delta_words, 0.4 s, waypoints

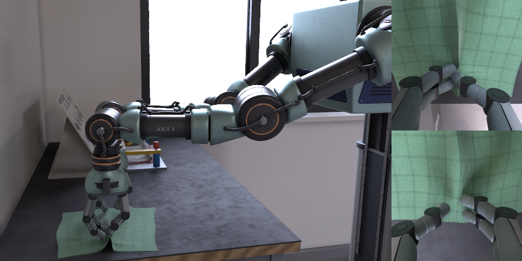R -220 399 1015, -2 100 -4, -98 -3 -18, 15, tips 0 -18 145, 12 13 147, -12 15 147. L -188 392 840, -1 100 4, 98 0 18, 0, tips 0 1 143, 12 -9 146, -12 -13 145. Base. Camera 426, 0 19 98, 100 -1 0

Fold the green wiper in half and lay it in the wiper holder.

R right 1 up 2 open 33t500485500i500520500m500516500 L up 8 away 1t500494497i500510496m500502499 B500500500
